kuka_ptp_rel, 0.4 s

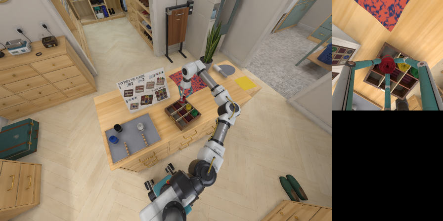R joints 108 71 -88 72 -90 105 -1, 549 -514 136, 0 1 -100, -100 -5 0, 46, tips 0 -29 199, 26 15 199, -25 14 199. Torso joints 275. Camera 121 -50 925, 43 -29 -85, -56 -83 0

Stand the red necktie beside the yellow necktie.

PTP_REL {A1 -0.53, A2 0.23, A3 0.05, A4 -0.06, A5 -0.10, A6 -0.49, A7 -0.30}
GRIP(31.0)
SET_thumb({thumb_x 0.0, thumb_y -1.1, thumb_z 0.0})
SET_index({index_x 1.1, index_y 0.9, index_z 0.0})
SET_middle({middle_x -1.9, middle_y 0.8, middle_z 0.9})
